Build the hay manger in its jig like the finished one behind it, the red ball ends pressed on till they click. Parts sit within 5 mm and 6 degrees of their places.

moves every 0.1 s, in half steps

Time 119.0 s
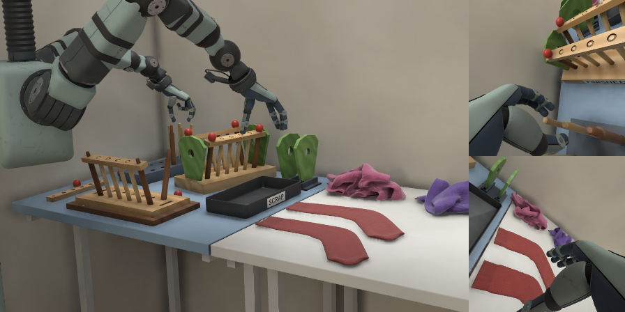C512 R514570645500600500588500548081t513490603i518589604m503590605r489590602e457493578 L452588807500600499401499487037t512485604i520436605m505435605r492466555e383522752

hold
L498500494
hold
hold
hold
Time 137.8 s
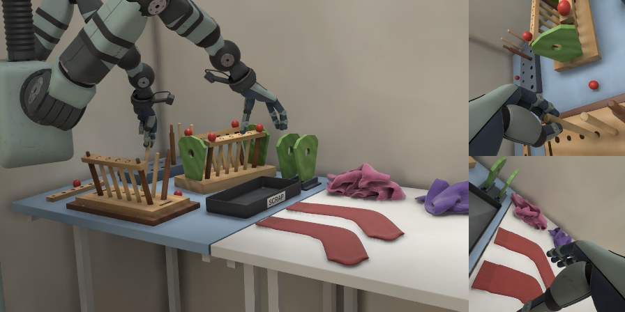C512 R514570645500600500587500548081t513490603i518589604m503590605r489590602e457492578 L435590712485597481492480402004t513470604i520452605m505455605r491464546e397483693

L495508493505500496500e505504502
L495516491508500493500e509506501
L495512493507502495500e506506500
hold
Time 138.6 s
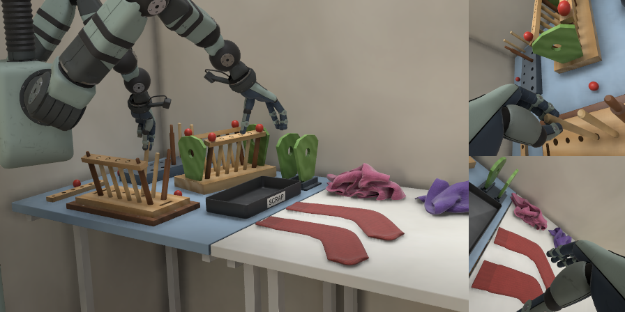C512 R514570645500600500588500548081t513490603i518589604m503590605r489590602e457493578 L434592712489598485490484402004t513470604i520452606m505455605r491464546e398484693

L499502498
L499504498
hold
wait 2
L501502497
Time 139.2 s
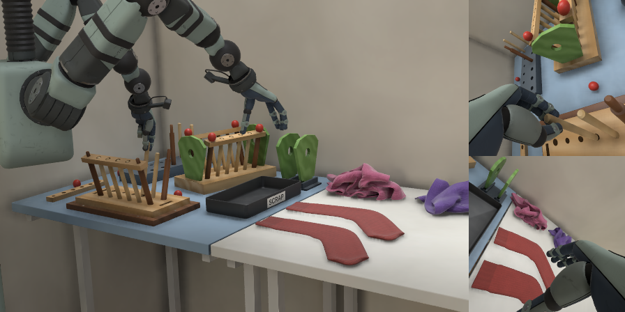C512 R514570645500600500588500548081t513490603i518589604m503590605r489590602e457493578 L435592712489598485490484402004t513470604i520452606m505455605r491464546e398484693

L501504497
L499506498
L499510498
L499512496
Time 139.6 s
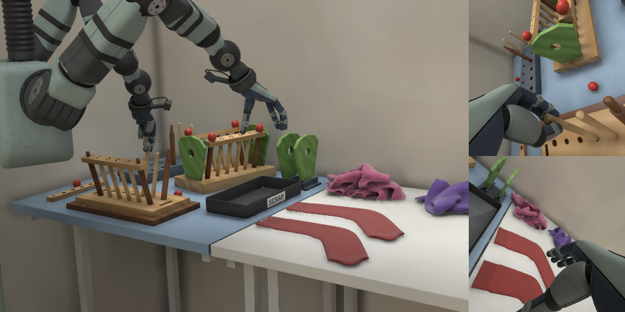C512 R514570645500600500588500548081t513490603i518589604m503590605r489590602e457493578 L435593712489598485490484402004t513470604i520452606m505455605r491464546e399485693

L498512494502498499500
L495512493t500492498i499507497m500502499
L495510493
L498510494
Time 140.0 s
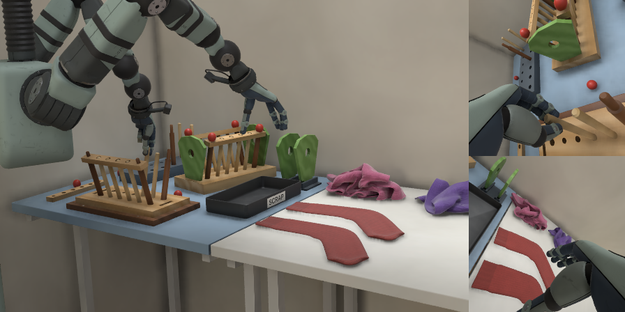C512 R514570644500600500588500548081t513490603i518589604m503590605r489590602e457493578 L434595711489598486491485402004t512471604i520453605m506455605r491464546e401486693

L498512494
L496512495
L496510495
L498510494
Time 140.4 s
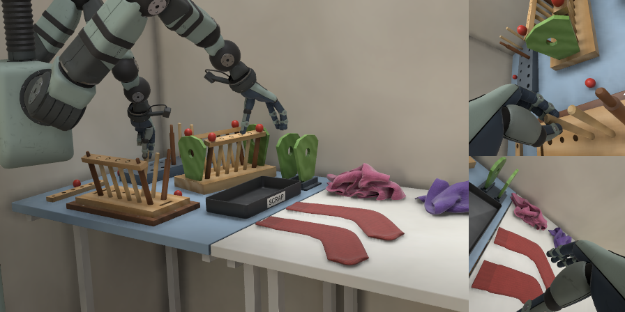C512 R514570645500600500588500548081t513490603i518589604m503590605r489590602e457493578 L434598711489598486491485402004t512470604i520453605m506455605r491464546e402488693

L498512494502500499500
hold
L499504496
L499502498
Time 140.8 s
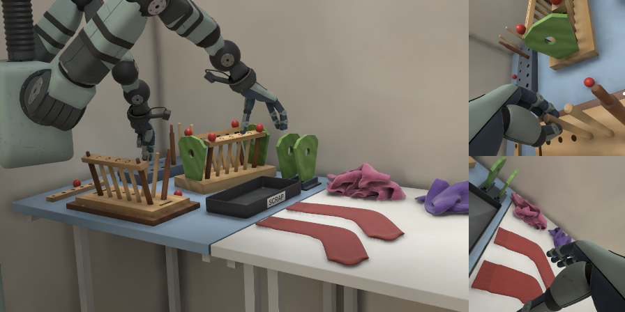C512 R514570644500600500588500548081t513490603i518589604m503590605r489590602e457493578 L434599711489598486491485401004t512470604i520453605m506455605r491464546e404488692

Lt502491497
hold
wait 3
L499500496t501495499i499504499m500501500
Lt500499500i500501500
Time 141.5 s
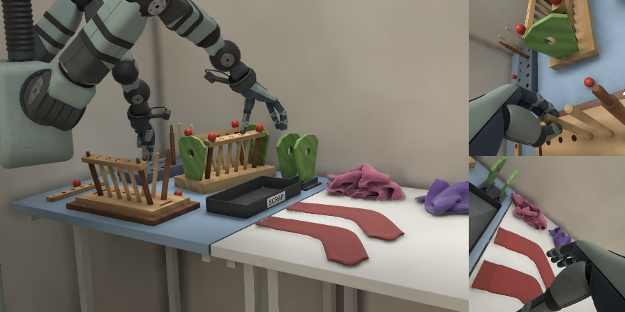C512 R514570645500600500588500548081t513490603i518589604m503590605r489590602e457493578 L434599711489598486491485401004t512471604i520452605m506455605r491464546e403488692

L499498498t500501500i500499500m500499500
L499496498
L500488500t500501500i500499500m500498500
L501478502t500501500i500499500m500498500
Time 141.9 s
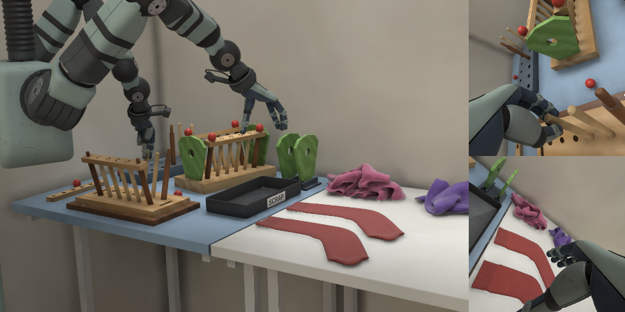C512 R514570645500600500588500548081t513490603i518589604m503590605r489590602e457493578 L434596711489598486491485401008t512472604i521451606m506454605r491464546e402487692

L504464505t500504500i500496500m500495500
L507448508t500508500i500492500m500490500r500501504
L512434519t501510500i500489500m500487500
L514428535502502499500t501511500i500488500m500487500r500501504
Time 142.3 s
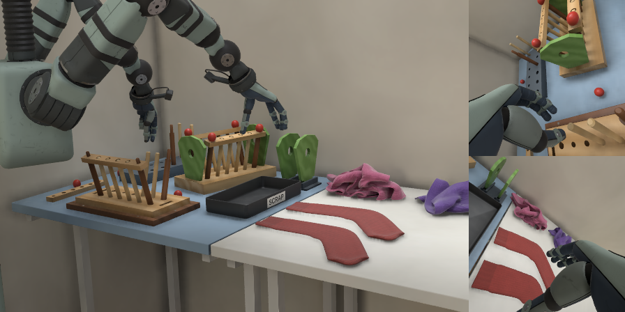C512 R514570644500600500588500548081t513490603i518589604m503590605r489590602e457493578 L436584715489599487491486401025t512480605i521442606m506443605r491465550e395482692

L518440559501502497500m500491500r501501505
L523458581503502497500t500504500
L523482594503504497500r500501504
L523500598505504496500i499500500r500500502
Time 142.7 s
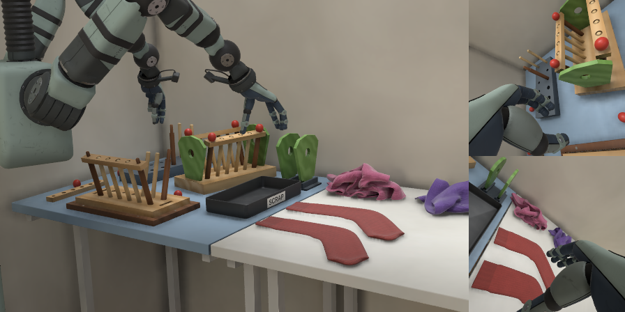C512 R514570645500600500588500548081t513490603i518589604m503590605r489590602e457493578 L441577733491599488488487402037t513486604i521436605m506436605r492466554e390480698

L521506599505502496500
L518506598505502496500r500500501
L518506598505504496500
L521508599505504496500
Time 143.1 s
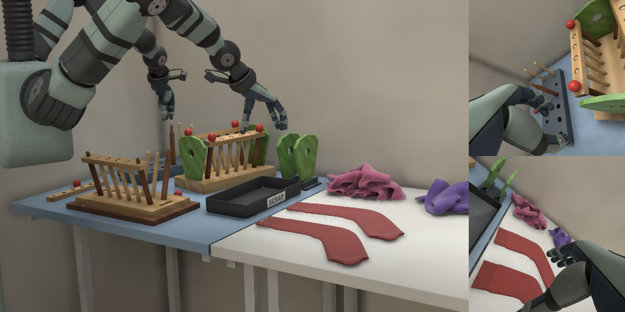C512 R514570645500600500588500548081t513490603i518589604m503590605r489590602e457493578 L446578756494599491485490402037t513486605i520436605m506436605r492466556e394485708

L521508599505504496500
L521506599507504497500
L520506597507502495500
L520506597505502496500
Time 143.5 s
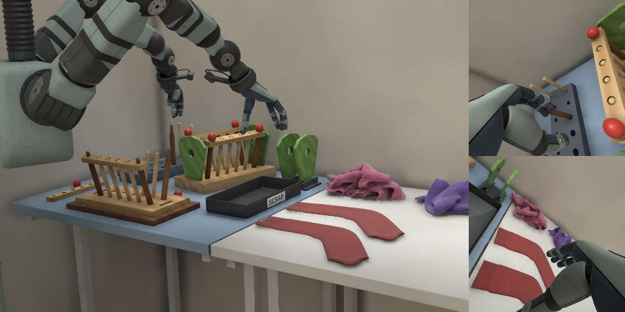C512 R514570645500600500588500548081t513490603i518589604m503590605r489590602e457493578 L451579778496600494483494402037t513486605i520436605m506436605r492466556e398493718

L520506597505504496500
L520506597505504496500
L520508597505504496500
L519508595505504496500
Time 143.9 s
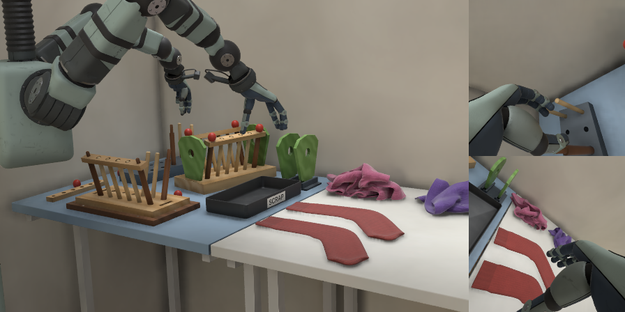C512 R514570645500600500588500548081t513490603i518589604m503590605r489590602e457493578 L456581801498600497480497402037t513486605i520436605m506436605r492466556e402505729

L519516589505502496500
L517524577505502496500
L510534543
L501536513
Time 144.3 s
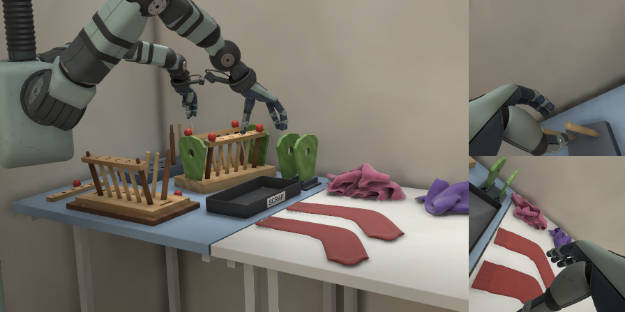C512 R514570645500600500588500548081t513490603i518589604m503590605r489590602e457493578 L460587815500600499479499402037t513486605i520436605m506436605r492466556e406523737

L499522498
L498506494
hold
hold
hold
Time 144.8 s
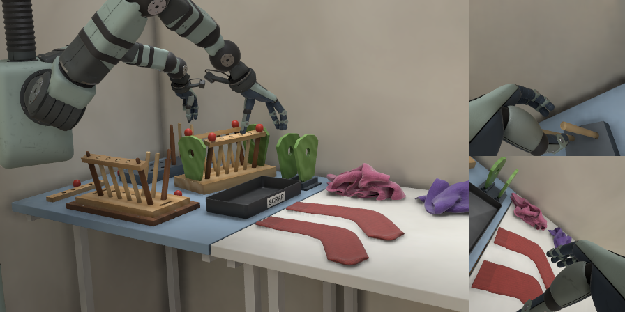C512 R514570645500600500588500548081t513490603i518589604m503590605r489590602e457493578 L460589815500600499479499402037t513486605i520436605m506436605r492466556e406525737

hold
L495498493
hold
L495498493
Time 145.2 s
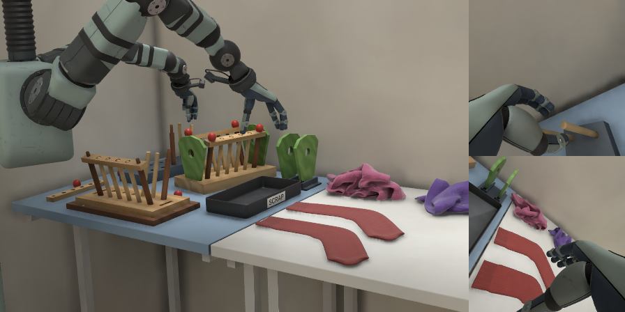C512 R514570645500600500588500548081t513490603i518589604m503590605r489590602e457493578 L460589815500600499479499402037t513486605i520436605m506436605r492466556e406524737

hold
hold
hold
L497518497t500496500i500504500m500503500
L497538497t500495500i500505500m500505500
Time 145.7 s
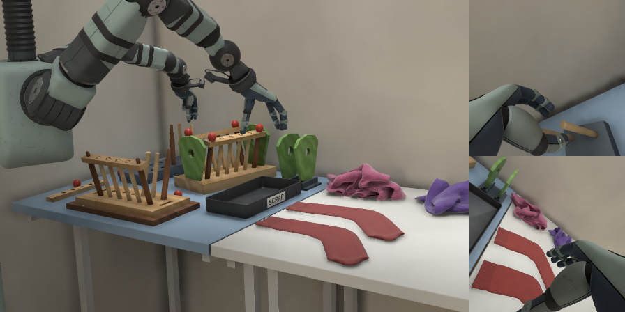C512 R514570644500600500588500548081t513490603i518589604m503590605r489590602e457493578 L460590815500600500479500402036t513485605i520437605m506436605r492466556e406525737

L497546497t500495500i500505500
L497542497t500495500i500506500m500505500
L496526495t500496500i500506500m500505500
Lt500496500i500506500m500505500
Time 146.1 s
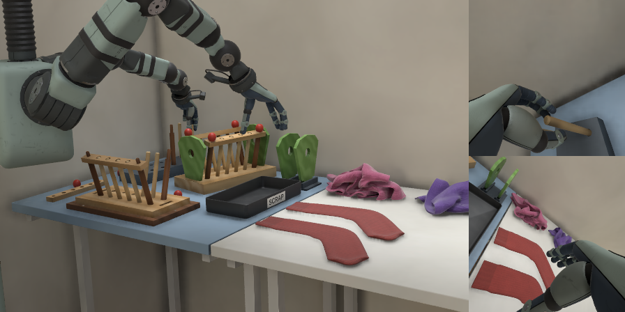C512 R514570645500600500588500548081t513490603i518589604m503590605r489590602e457493578 L460598815500600499479499402024t513479605i520444606m506443605r492466556e407530738

Lt500495500i500506500m500505500
Li500506500m500505500
Lt500495500i500506500m500505500
Lt500495500i500506500m500505500
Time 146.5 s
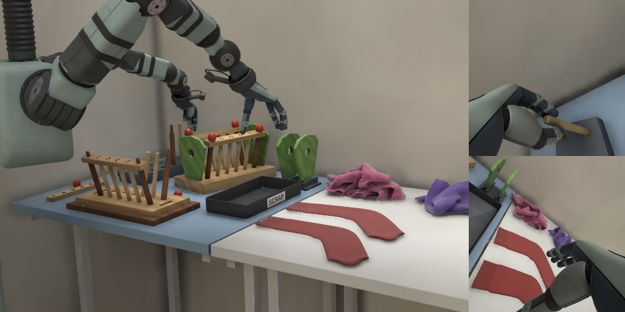C512 R514570645500600500588500548081t513490603i518589604m503590605r489590602e457493578 L460598815500600499479500402013t513475605i520451606m506449605r492466556e407530738

Lt500495500i500506500m500505500
Lt500495500i500506500m500505500
Lt500498499i500502499m500501499
Lt500494497i499503498m499502498r500500499
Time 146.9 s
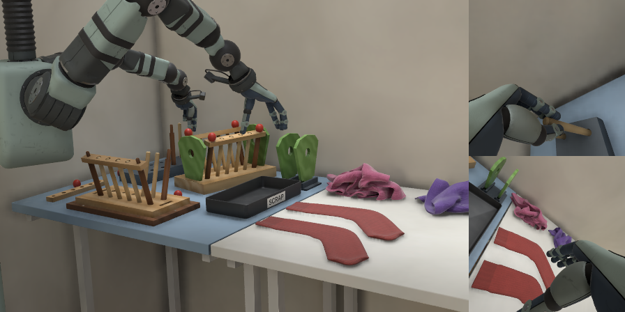C512 R514570645500600500588500548081t513490603i518589604m503590605r489590602e457493578 L460598815500600499479500402006t513472605i520456606m506452606r492466556e407530738

Lt500492497i499502498m499502498r500500497
Lt501491498i500501499m499504499
Lt500494499i501498500
Lm500505499r500500498
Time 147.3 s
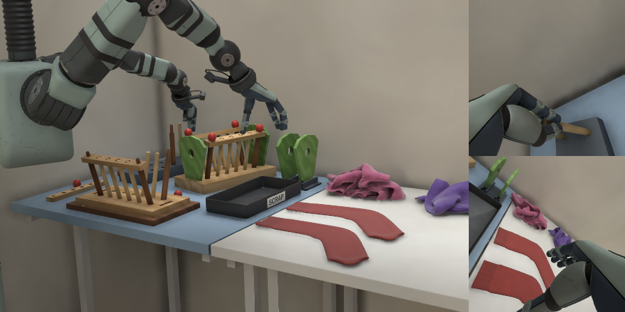C512 R514570645500600500588500548081t513490603i518589604m503590605r489590602e457493578 L460598815500600499479499402002t513470604i519460605m505451605r492466553e407530738

L498496494t500493499m500506498
L498482494t500492498r500500498
L496462495m500506497r500499498
L495446493i501498500m500507497
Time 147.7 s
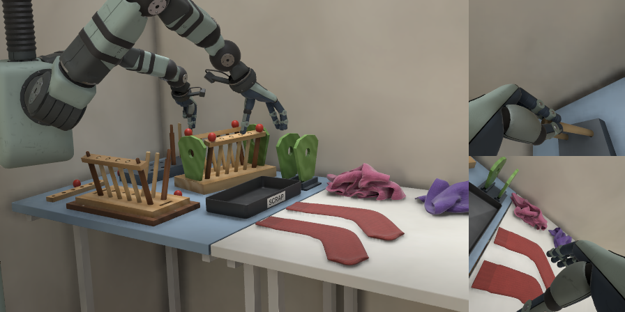C512 R514570645500600500588500548081t513490603i518589604m503590605r489590602e457493578 L460594815500600499479499402002t513470605i519460605m505451606r492466551e407527738

L495438487r500499498
L486446458499496503500
L474460426497494503500
L468478405495492504500t499492497i500497501r500499499
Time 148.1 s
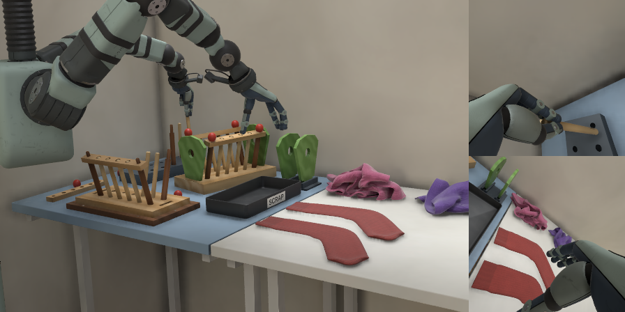C512 R514570645500600500588500548081t513490603i518589604m503590605r489590602e457493578 L457583807499600498481498402001t513470605i519461605m505452606r492465549e404512733

L467492397495492504500
L467500397496492506500t499491497m500508496r500499499
L468502399494490507500t499490497i500499500
L467502397494490507500r500500499
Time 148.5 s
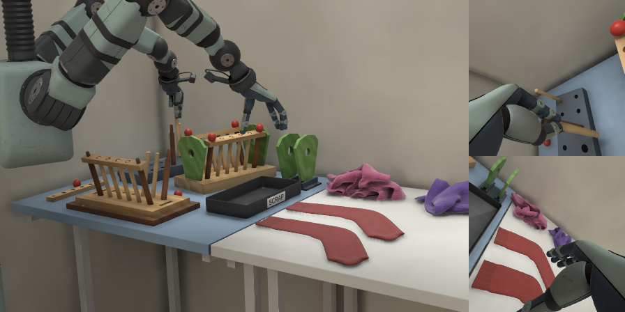C512 R514570644500600500588500548081t513490603i518589604m503590605r489590602e457493578 L451582788496600496486495401002t513470604i519459605m505451606r492464548e400498724

L467502397494492507500
L467500397495492504500
L467500397495492504500
L469500396494492507500
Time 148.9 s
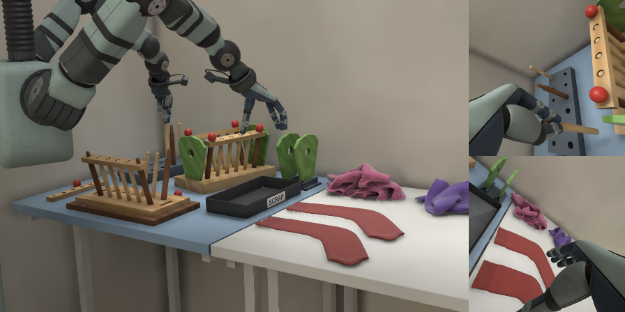C512 R514570645500600500588500548081t513490603i518589604m503590605r489590602e457493578 L444582766493599492493491401001t513470605i519461605m506452606r492464547e396489714

L469502396494490507500
L469502396494490507500
L469500396494492507500
L469500396496492506500i501497501
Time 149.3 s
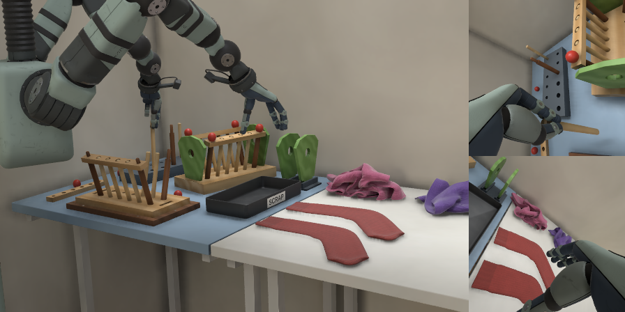C512 R514570645500600500588500548081t513490603i518589604m503590605r489590602e457493578 L436582741489598487501487401001t513470605i519461605m506452606r492464547e393484705

L468504399496492506500t499491497
L470512404496492506500t499492497m499507497
L473522414495494504500
L480532443
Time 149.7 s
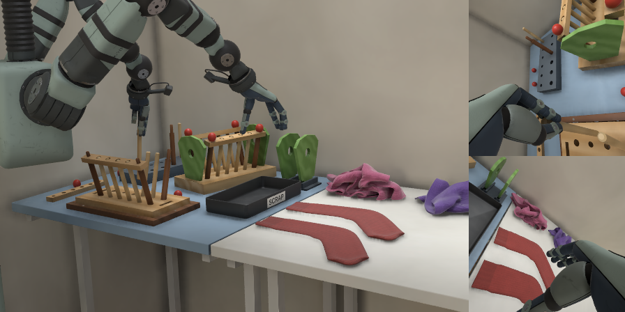C512 R514570644500600500588500548081t513490603i518589604m503590605r489590602e457493578 L429584720486598484507485401002t513470604i519460605m506451606r492464547e393481698

L487538473498498501500t499493498m499508496
L494526490r500500501
L499510496498500501500
hold
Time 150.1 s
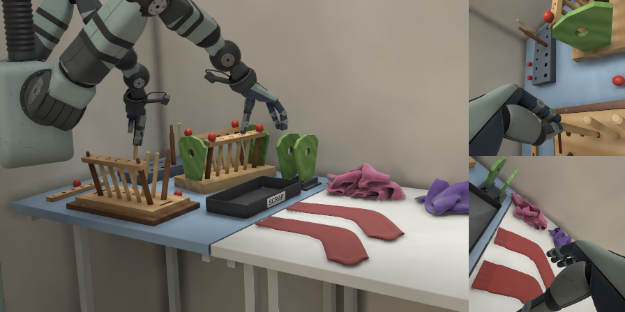C512 R514570645500600500587500548081t513490603i518589604m503590605r489590602e457493578 L428589717486597482508483402002t513470604i519459605m505452606r492464548e395483698

hold
hold
Lt499492497m500508496
L500502500r500500499
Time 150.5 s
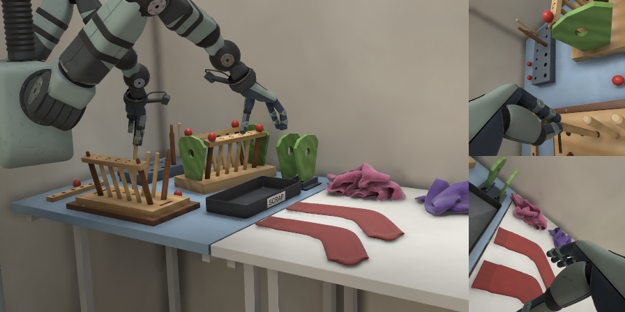C512 R514570645500600500588500548081t513490603i518589604m503590605r489590602e457493578 L428589717486597482508483402002t513470604i519459605m505452605r492464548e395483698

L503502501t498491497
L502502499
hold
hold
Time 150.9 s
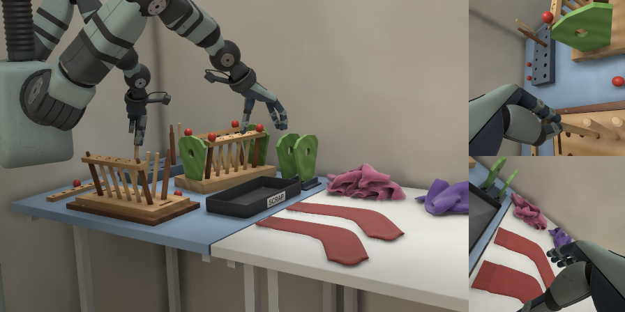C512 R514570645500600500588500548081t513490603i518589604m503590605r489590602e457493578 L428589718486597482508483402002t513470604i519459605m505452605r492464547e396483698

L500512496502502506500
L504520494504502509500
L504514494503502507500t498490497
hold
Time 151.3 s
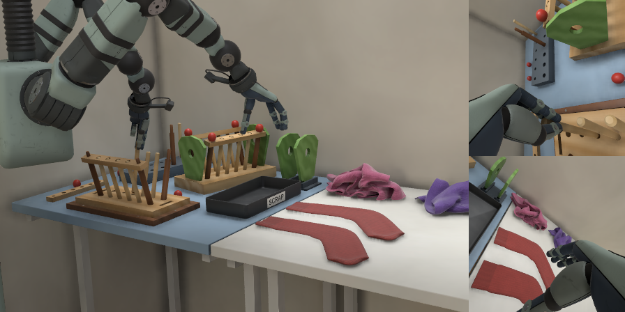C512 R514570644500600500588500548081t513490603i518589604m503590605r489590602e457493578 L429592717480597484507485401002t513470604i519459605m505452605r492464547e400486697

hold
Li500499500m500509496
hold
hold
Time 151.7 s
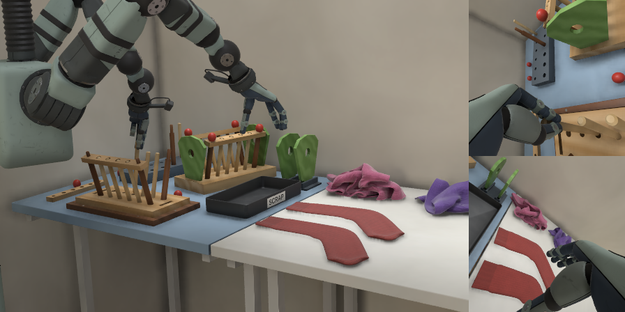C512 R513570645500600500587500548081t513490603i518589604m503590605r489590602e457493578 L429592717481597484507485401001t512470605i519460605m506451606r492464547e400486697

L500504496
hold
L500506494
L498510494
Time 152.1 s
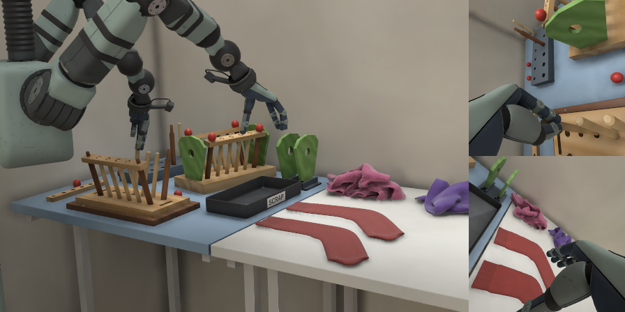C512 R514570645500600500588500548081t513490603i518589604m503590605r489590602e457493578 L429592717481597484507485401001t512470605i519460605m506451606r492464547e400486696

L499500496
hold
hold
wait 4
L499498498
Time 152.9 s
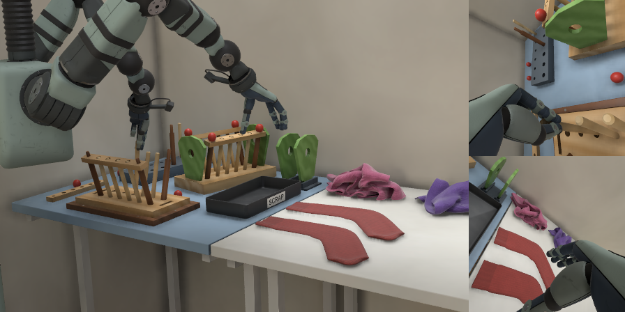C512 R514570645500600500588500548081t513490603i518589604m503590605r489590602e457493578 L429592717481597484507485401001t512470605i519461604m506451606r492464547e400486696

L499494498
hold
hold
hold
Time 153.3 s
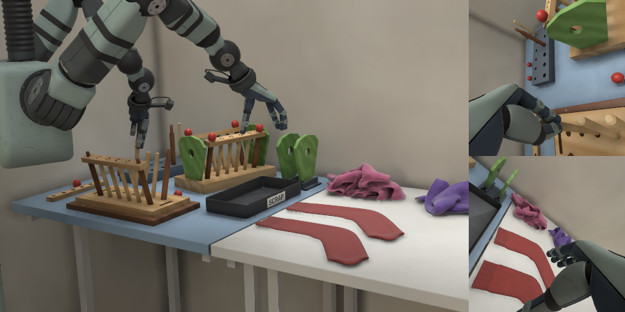C512 R514570645500600500588500548081t513490603i518589604m503590605r489590602e457493578 L429591717481597484507485401001t512470605i519461604m506451606r492464547e399486696

L502504499498500505500
L503508501497500510500t500490497i501497501
L502506499497500508500
hold
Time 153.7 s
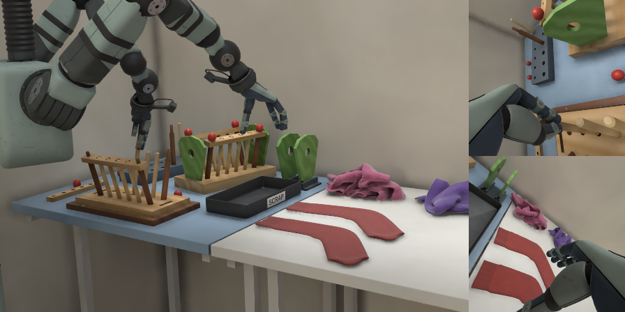C512 R514570645500600500588500548081t513490603i518589604m503590605r489590602e457493578 L429592717476595482508483402001t512470605i519460605m506451606r492464547e401487697

hold
hold
hold
hold
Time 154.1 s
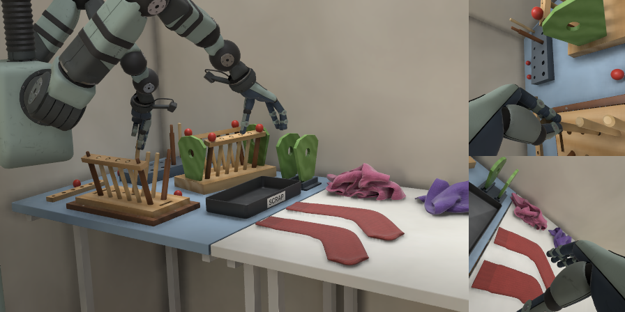C512 R513570645500600500588500548081t513490603i518589604m503590605r489590602e457493578 L429592717476595481508483402002t513470605i519460605m506451606r492464547e401487697

L497504497
L497506497
L496508495
L496510495
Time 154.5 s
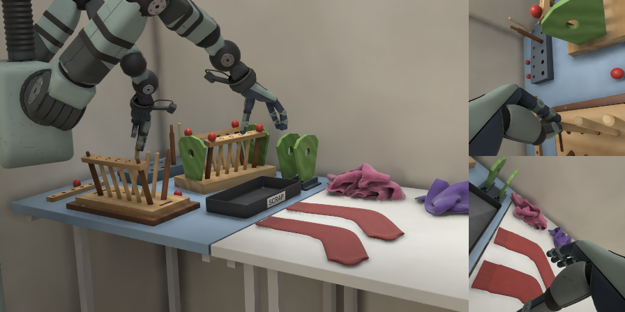C512 R514570645500600500588500548081t513490603i518589604m503590605r489590602e457493578 L429593717476595481508483402002t513470605i519459605m506451606r492464547e402487697

L496512495
L498512494
L498512494
L499512496
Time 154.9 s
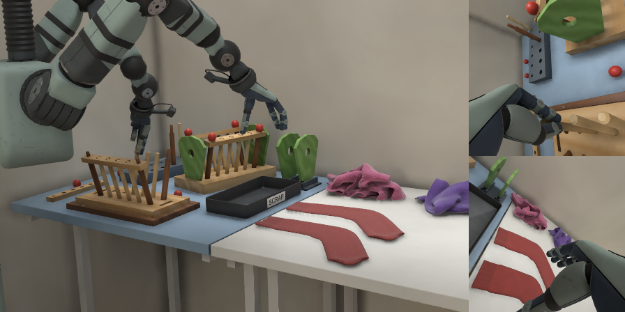C512 R514570645500600500588500548081t513490603i518589604m503590605r489590602e457493578 L428596717476595481508483402002t513470605i519459605m506451606r492464547e403489697

L497512497
L496510495
L498510494
L498512494
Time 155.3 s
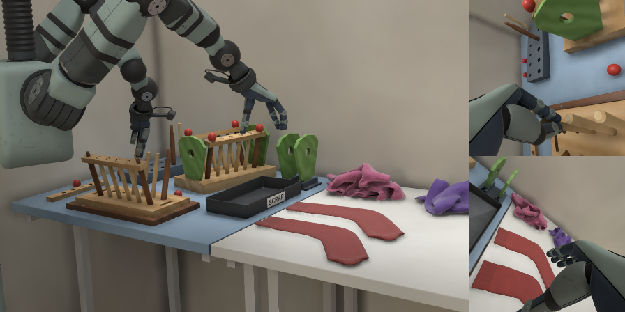C512 R514570645500600500588500548081t513490603i518589604m503590605r489590602e457493578 L428597716476595481508483402002t513470605i519459605m506451606r492464547e404490697

L498512494
L497510497
L497506497
hold
L499500496
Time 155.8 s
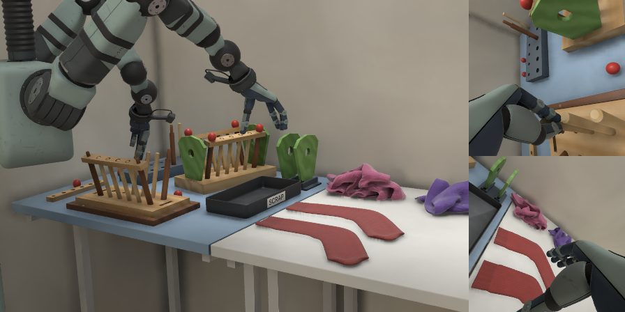C512 R514570645500600500588500548081t513490603i518589604m503590605r489590602e457493578 L428599716476595482508483402002t513470605i519459605m506451606r492464547e405491698

hold
L499502498
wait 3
L499500496t500492497i500499500m499507497
Lt500497499m500502499
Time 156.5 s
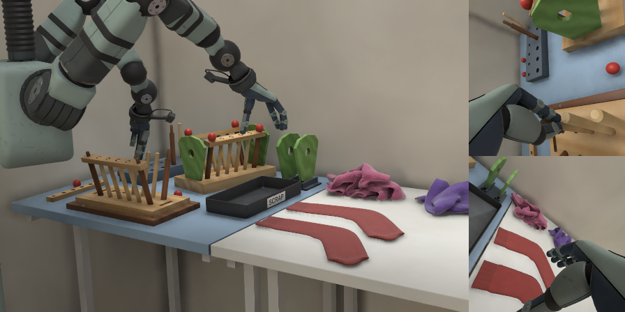C512 R514570645500600500588500548081t513490603i518589604m503590605r489590602e457493578 L428599716476595481508483402002t513470605i519460605m506451606r492464547e405491698

L499498498t500501500m500499500
L501496497
L502490499t500501500i500497501m500499500
L503480501t500501500i500496502
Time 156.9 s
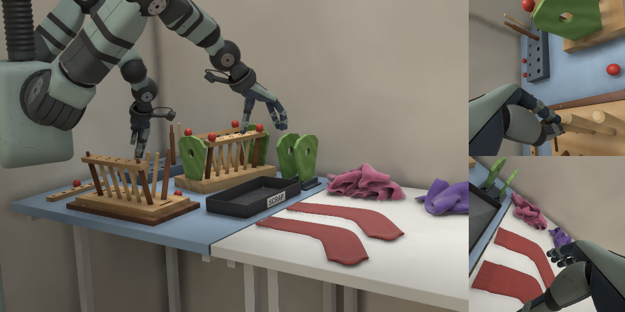C512 R514570645500600500588500548081t513490603i518589604m503590605r489590602e457493578 L428597716476595481508483402004t513471605i519461605m506449606r492464547e404490697

L504462505t500503500i500494502m500497500
L506448510t500506500i501490501m500494500r500501502
L509442529502502499500t500508499i501484500m500492499r500501504
L513446551503506497500t500510499i501481500m500490499r500502505
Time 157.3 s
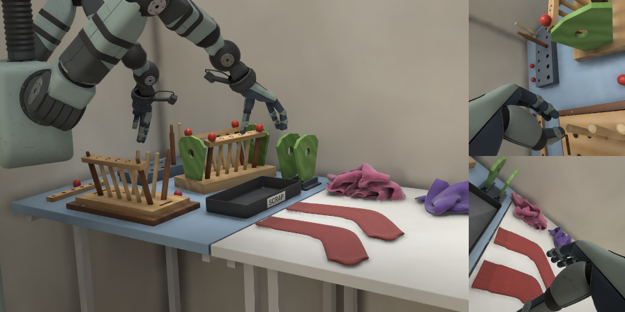C512 R513570644500600500588500548081t513490603i518589604m503590605r489590602e457493578 L430586722476596483507484402019t513477604i519449606m506443606r492465550e398485696

L516466575502510493500t500511500i501484500m500489500r500501505
L517488594503512492500t500508500m499493500r500501504
L515498601503512492500t500504500i500497499m499497500r500500503
L515498601503512492500i500499499
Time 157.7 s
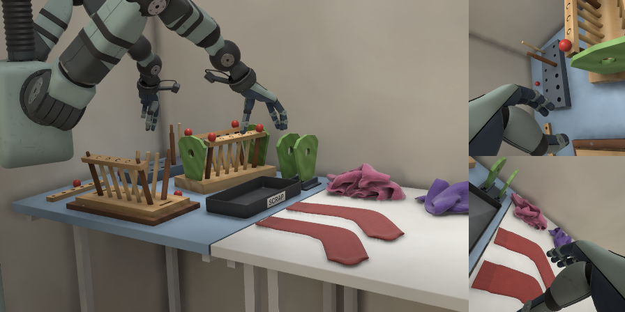C512 R514570645500600500587500548081t513490603i518589604m503590605r489590602e457493578 L434583742481597485497485401038t512486604i520436606m505435605r492466555e395484703

L515498599505512490500m500501500
L515500599505512490500
L515500599505512492500
L515500599505512492500
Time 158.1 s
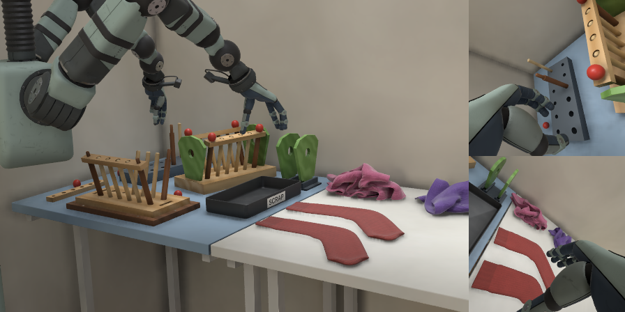C512 R514570645500600500588500548081t513490603i518589604m503590605r489590602e457493578 L438582765486598490487488402038t512486604i520436605m505436605r492466555e395488714

L515498599505512492500
L515498599505512492500t500499500
L516498599505512492500
L516498599505512492500
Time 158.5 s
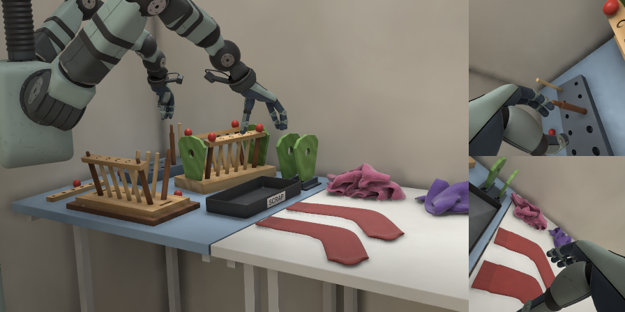C512 R514570645500600500588500548081t513490603i518589604m503590605r489590602e457493578 L442582788491599494478492403037t512486604i520436605m505436605r492466555e394494725

L515498599505512492500
L515498599505512492500
L514500598505512492500
L516500597505512492500
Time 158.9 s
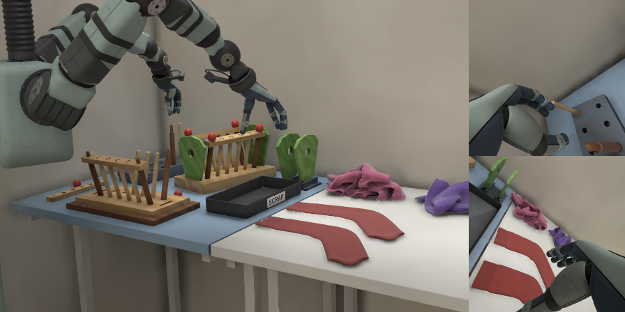C512 R514570645500600500588500548081t513490603i518589604m503590605r489590602e457493578 L446582811497600497469496405037t512485604i520436605m505436605r492466555e395505736

L514508591506512493500
L513518579506512493500
L507530547
L501536515
